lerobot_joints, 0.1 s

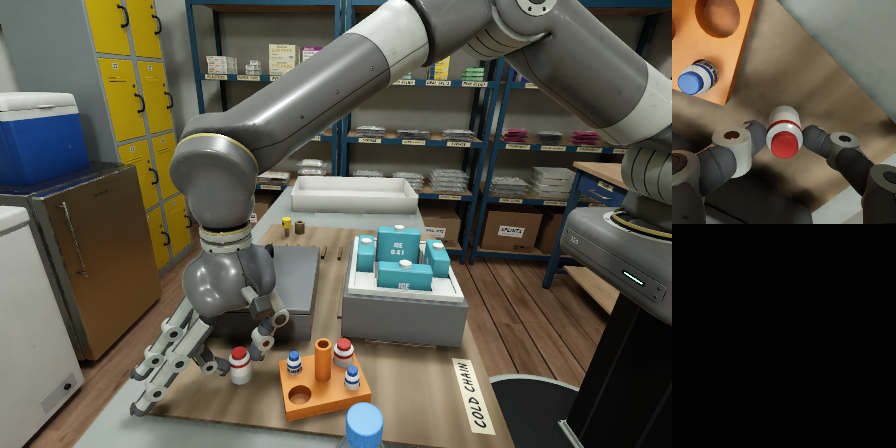R joints -1 54 16 70 -34 68 -31, 735 121 52, 0 0 -100, 85 52 0, 26, tips 0 -25 176, 30 124 157, 0 24 178, -30 120 161. Torso joints 616. Base. Camera 620 499 418, -4 -92 -39, -100 4 2
{"j1.pos": -0.8, "j2.pos": 54.1, "j3.pos": 16.2, "j4.pos": 69.8, "j5.pos": -33.9, "j6.pos": 68.0, "j7.pos": -31.3, "grip.pos": 17, "thumb_x.pos": 0.0, "thumb_y.pos": -25.5, "thumb_z.pos": 175.7, "index_x.pos": 30.3, "index_y.pos": 124.3, "index_z.pos": 157.3, "middle_x.pos": 0.0, "middle_y.pos": 24.3, "middle_z.pos": 177.8, "ring_x.pos": -30.3, "ring_y.pos": 120.0, "ring_z.pos": 161.1, "t1.pos": 615.6, "forward.pos": 0.0, "left.pos": 0.0, "turn_left.pos": 0.0}

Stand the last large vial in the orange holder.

{"j1.pos": -0.8, "j2.pos": 54.0, "j3.pos": 16.2, "j4.pos": 69.9, "j5.pos": -33.9, "j6.pos": 68.0, "j7.pos": -31.2, "grip.pos": 7, "thumb_x.pos": 0.0, "thumb_y.pos": -22.1, "thumb_z.pos": 174.8, "index_x.pos": 30.3, "index_y.pos": 123.7, "index_z.pos": 157.5, "middle_x.pos": 0.0, "middle_y.pos": 19.2, "middle_z.pos": 176.9, "ring_x.pos": -30.3, "ring_y.pos": 124.3, "ring_z.pos": 157.0, "t1.pos": 615.5, "forward.pos": 0.0, "left.pos": 0.0, "turn_left.pos": 0.0}
